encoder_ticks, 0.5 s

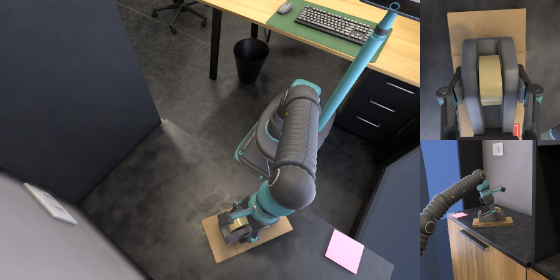R joints -16 31 40 -16 94 45, 708 116 45, 30 -20 -93, -53 -85 1, 58. Torso joints 151. Camera 825 141 669, -38 -33 -86, -60 80 -4
1868,2401,2508,1864,3119,2557,58,151

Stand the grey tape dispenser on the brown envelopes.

1868,2399,2517,1864,3115,2559,50,151
